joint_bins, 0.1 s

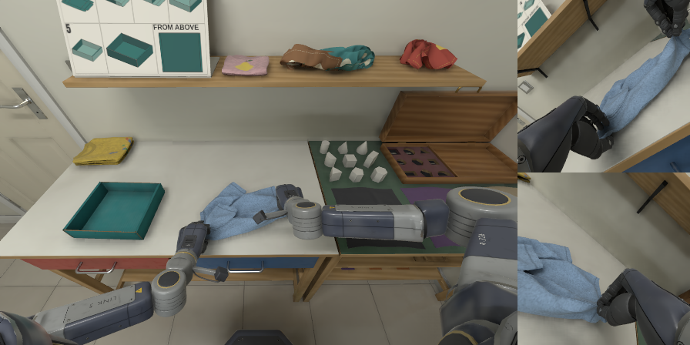R joints 36 74 -113 107 13 -66 92, 507 -73 878, 24 3 -97, 97 11 24, 0, tips 12 38 124, 18 48 125, 3 48 126, -13 47 122, -27 49 109. L joints 79 53 -141 116 -35 -61 94, 420 172 824, 42 0 -91, -91 0 -42, 19, tips 15 -30 124, 21 -64 126, 4 -63 126, -13 -63 121, -27 -65 109. Torso joints 583. Base. Head 0 46. Camera 114 0 1445, 70 0 -72, 0 -100 0

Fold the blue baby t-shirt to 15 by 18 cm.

128 128 128 128 128 128 128 0 128 128 128 128 128 128 128 128 128 128 128 128 128 128 128 126 132 135 135 142 126 120 51 128 128 128 128 128 128 128 128 128 128 128 128 128 128 128 128 128 128 128 128 128
